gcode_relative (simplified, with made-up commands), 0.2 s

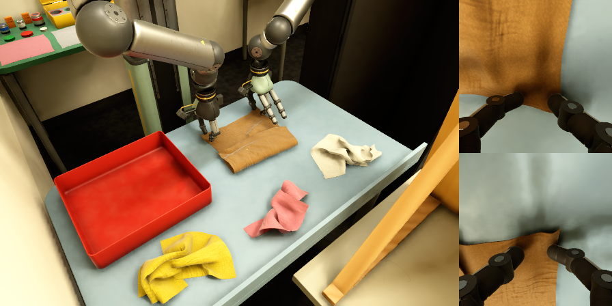R 295 -36 25, -2 0 -100, -100 3 2, 22, tips 0 -21 145, 23 103 129, 0 19 146, -23 102 129. L 292 183 24, 2 1 -100, -100 -8 -3, 23, tips 0 21 145, 23 -103 129, 0 -19 146, -23 -103 129. Base. Camera 974 -440 714, -58 41 -70, 60 80 -2

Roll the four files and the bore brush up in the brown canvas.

T1 G91 G1 X-0.2 Y-0.7 Z-5.9 A-0.1 B0.1 C0.0 S22.4
T2 G91 G1 X0.4 Y0.5 Z-6.0 A0.0 B0.0 C0.0 S23.4
